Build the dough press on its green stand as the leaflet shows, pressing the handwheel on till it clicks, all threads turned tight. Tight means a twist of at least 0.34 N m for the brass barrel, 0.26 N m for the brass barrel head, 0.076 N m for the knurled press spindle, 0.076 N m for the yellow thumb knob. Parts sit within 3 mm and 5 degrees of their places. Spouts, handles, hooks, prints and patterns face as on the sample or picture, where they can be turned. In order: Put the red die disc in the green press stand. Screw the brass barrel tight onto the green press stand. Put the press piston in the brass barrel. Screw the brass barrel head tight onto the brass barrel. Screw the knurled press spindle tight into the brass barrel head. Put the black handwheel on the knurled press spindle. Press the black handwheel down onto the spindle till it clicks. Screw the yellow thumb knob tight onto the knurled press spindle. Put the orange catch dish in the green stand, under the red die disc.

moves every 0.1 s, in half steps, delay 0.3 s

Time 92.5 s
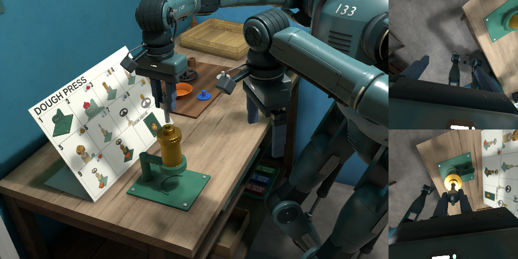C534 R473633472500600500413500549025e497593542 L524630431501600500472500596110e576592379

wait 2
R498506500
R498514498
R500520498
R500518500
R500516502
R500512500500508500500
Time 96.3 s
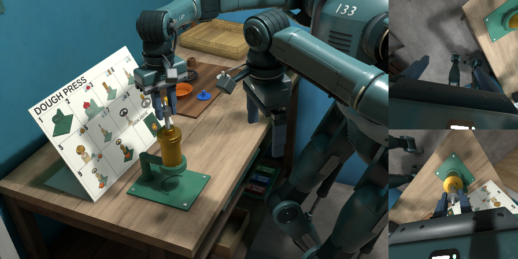C534 R473639472500600501412500452025e496597542 L524629431501600500472500596110e576592379

hold
hold
R500504498500500500511
hold
hold
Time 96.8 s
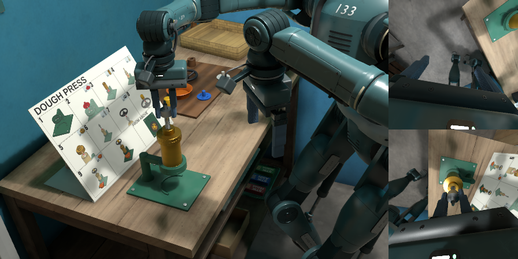C534 R473639472500600500400500503025e496598542 L524629431501600500472500596110e576592379

hold
R500500500498492500500
R500500500500454500500
R500500500500412500500
R500498500500388500500
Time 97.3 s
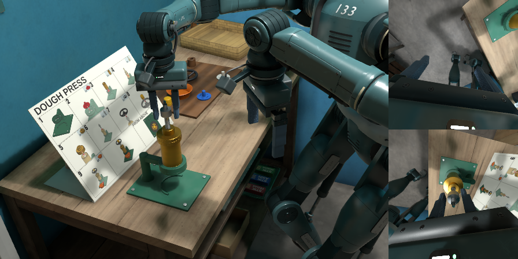C534 R473639472500600500400500502036e496598542 L524630430501600500472500596110e576592379

R500500500500384500500
R500500500500384500500
R500500500502382500500
R500500500502382500500
R500500500500382500500
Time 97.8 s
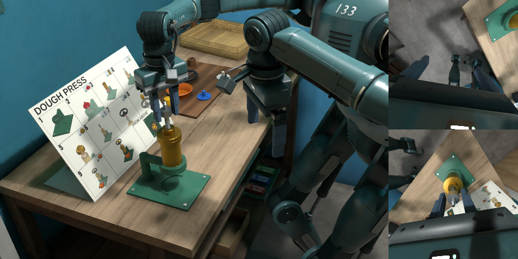C534 R473639472500600500423500436036e496598542 L524629431501600500472500596110e576592379

R500500500500384500500
R500500500500384500500
R500500500500384500500
R500500500500382500500
R500500500500384500500
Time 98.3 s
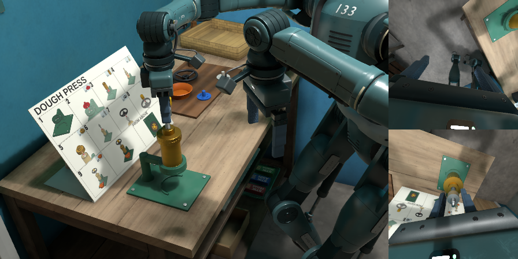C534 R473639472500600500517500401036e496597542 L524629431501600500472500596110e576592379

R500500500502382500500
R500500500502384500500
R500498500500384500500
R500498500500382500500
R500500502500382500500
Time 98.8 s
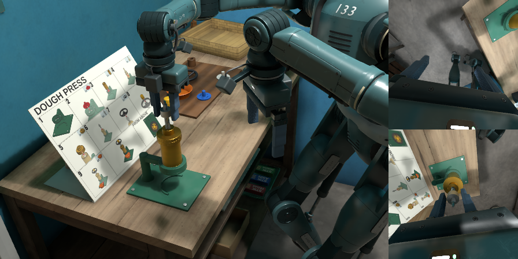C534 R473639472500600500593500464036e496596542 L524629431501600500472500596110e576592379

R500500500502384500500
R500500500502384500500
R500500500502382500500
R500500500500382500500
R500500500500384500500
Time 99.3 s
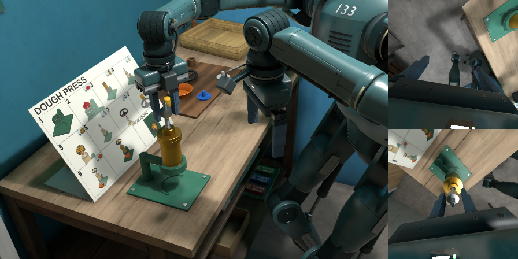C534 R473639472500600500578500562036e496596543 L524629431501600500472500596110e576592379

R500500500502384500500
R500500500502382500500
R500498500502382498500
R500500500500384498500
R500500500500390500500
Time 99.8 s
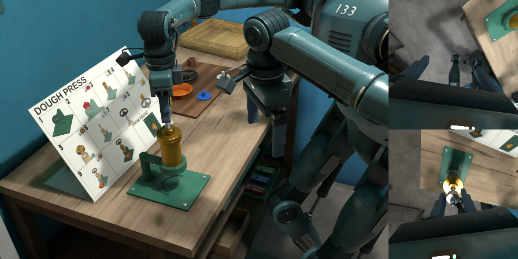C534 R473639472500600500486500599036e496595543 L524629431501600500472500596110e576592379

R500500500500428500500
R500500500
R500500500500496500500
R500500500500500500464
hold
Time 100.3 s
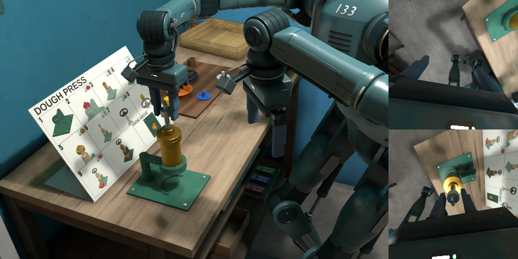C534 R473639472500600500412500548036e496595543 L524629431501600500472500596110e576592379

hold
hold
R500500500500508500500
R500500500500546500500
R500502500500588500500
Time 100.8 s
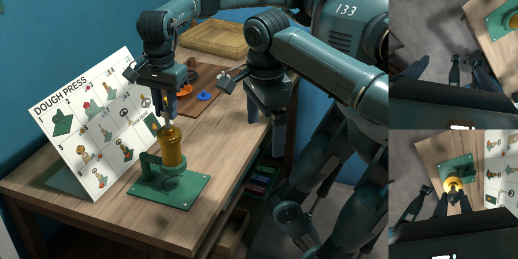C534 R473639472500600500411500546025e496595543 L524629431501600500472500596110e576592379

R500502500500612500500
R500502500500616500500e500510498
R500502500500618500500
R500502500500618500500
R500502500500618502500
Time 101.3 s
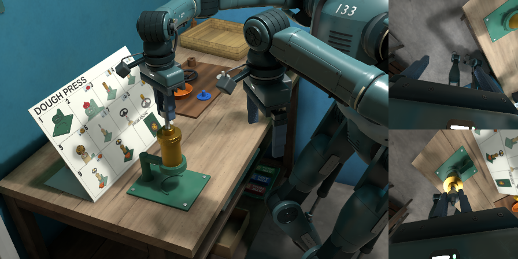C534 R473639472500600500446500584025e496595543 L524629431501600500472500596110e576592379

R500502502498616502500
R500502502498616502500
R500502502500618500500
R500502502500618500500
R500502502498618502500
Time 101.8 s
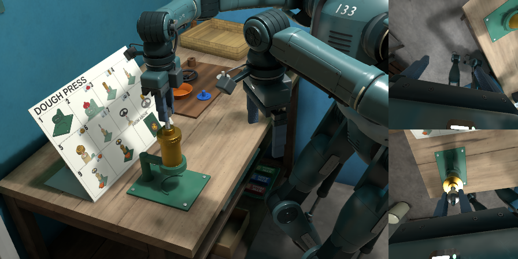C534 R473639472500600500545500589025e496596542 L524630430501600500472500596110e576592379

R500502502498616502500
R500502502500616500500
R500502502500618500500
R500502502500618502500
R502502502500618500500
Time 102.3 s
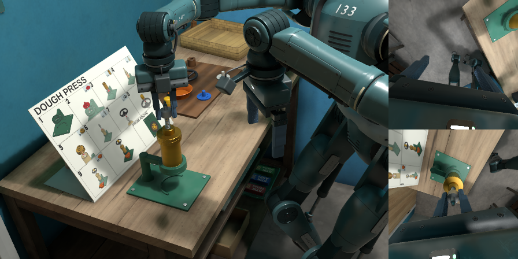C534 R473639472500600500600500506025e496596542 L524630430501600500472500596110e576592379

R502502502500616502500
R502502502500616502500
R502502502500616500500
R502502502500618500500
R502502502500618500500
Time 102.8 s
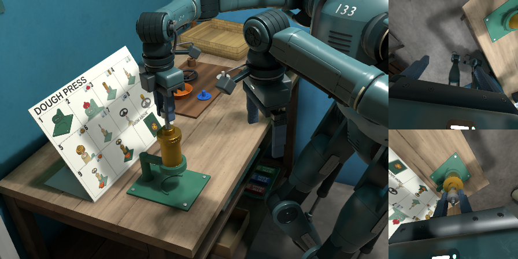C534 R473640472500600500555500417025e496597542 L524630430501600500472500596110e576592379

R502502502498616500500
R502502500498616502500
R502502500500618502500
R502502500500618500500
R502502500498616500500
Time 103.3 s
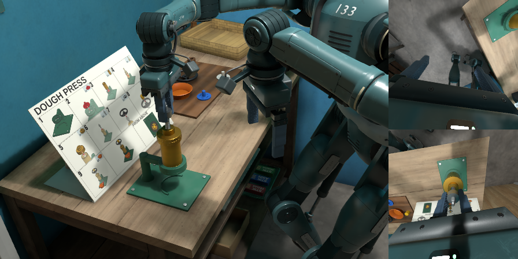C534 R473640472500600500456500410025e496597542 L524630430501600500472500596110e576592379

R502502500498608502500
R502502500500570500500
R500502500500530500500
hold
hold
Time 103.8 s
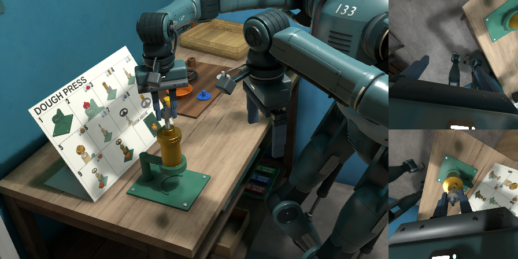C534 R473640472500600500400500490025e496598542 L524630430501600500472500596110e576592379

R500502500500500500511
hold
hold
hold
R500498500500492502500
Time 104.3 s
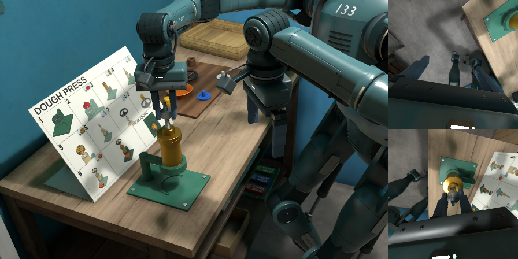C534 R473640472500600500400500504029e496598542 L524629431501600500472500596110e576592379

R500498500500452500500
R500500500500410500500
R500500500500388500500
R500500500500384500500
R500500500500384500500
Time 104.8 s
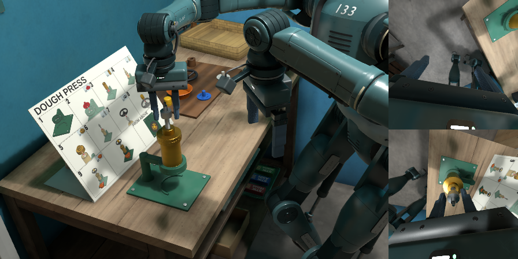C534 R473640472500600500400500491036e496598542 L524629431501600500472500596110e576592379

R500500500502384500500
R500500500502382500500
R500500500500382500500
R500500500500384500500
R500500500500384500500
